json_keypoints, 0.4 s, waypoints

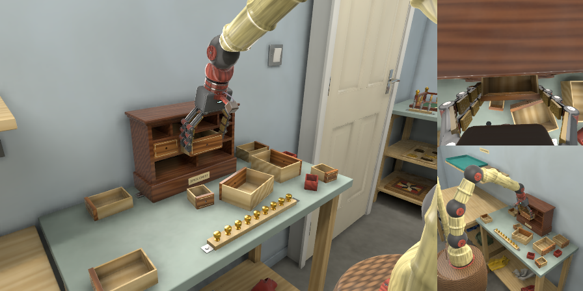R 634 194 167, 32 9 -94, 29 -96 1, 118. Base. Camera -142 471 462, 86 -36 -35, -39 -92 0
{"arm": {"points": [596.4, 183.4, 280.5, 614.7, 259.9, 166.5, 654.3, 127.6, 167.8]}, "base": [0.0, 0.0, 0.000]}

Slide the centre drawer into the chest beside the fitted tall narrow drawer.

{"arm": {"points": [609.4, 186.5, 281.1, 625.5, 269.6, 167.0, 669.2, 124.0, 168.4]}}
